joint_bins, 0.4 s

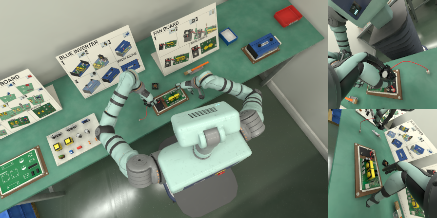R joints 28 45 -27 130 79 -94 38, 393 -133 86, 0 -1 -100, 65 76 0, 81, tips 13 -10 103, 18 89 104, 3 90 105. L joints 56 33 -36 98 150 -136 -22, 393 88 136, -1 0 -100, 79 61 0, 35, tips 12 -14 105, 17 -61 105, 3 -61 105. Torso joints 256. Base. Camera 3 156 1177, 29 -12 -95, -40 -91 -1

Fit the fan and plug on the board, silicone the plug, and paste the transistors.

128 128 128 128 128 128 129 255 128 128 128 128 128 128 128 128 128 146 106 101 108 128 126 102 63 128 128 128 128 128 128 128 128 128 127 128 128 128
